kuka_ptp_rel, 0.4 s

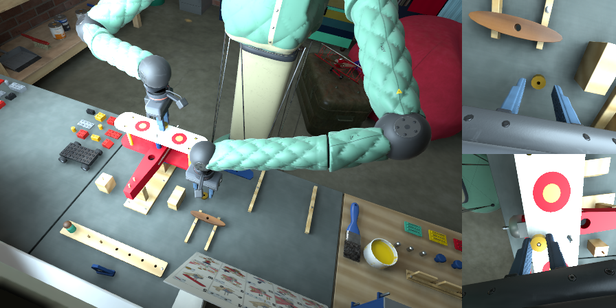R joints 33 47 -52 128 56 -104 147, 551 -195 203, 0 0 -100, 99 12 0, 24. L joints 69 27 -105 100 -115 70 80, 654 2 43, 0 0 -100, 0 -100 0, 45. Torso joints 840. Base. Camera 1080 187 854, -60 -15 -78, -35 93 9

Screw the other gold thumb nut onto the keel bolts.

R: PTP_REL {A1 -0.29, A2 -0.06, A3 0.34, A4 -0.01, A5 -0.17, A6 -0.22, A7 2.23}
R: GRIP(0.4)
L: PTP_REL {A1 -0.01, A2 -0.03, A3 0.00, A4 -0.05, A5 0.02, A6 0.00, A7 -0.03}
